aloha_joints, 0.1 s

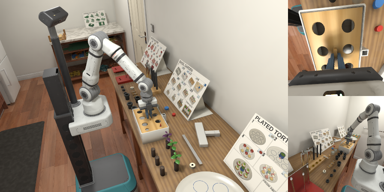R joints 45 20 117 0 43 48, 381 -317 96, 0 0 -100, 100 -6 0, 9. Torso joints 511. Base. Camera 87 -1404 920, 21 83 -51, 95 -30 -10
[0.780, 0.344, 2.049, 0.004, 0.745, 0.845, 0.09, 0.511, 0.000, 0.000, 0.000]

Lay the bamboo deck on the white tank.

[0.780, 0.345, 2.049, 0.004, 0.745, 0.845, 0.22, 0.511, 0.000, 0.000, 0.000]
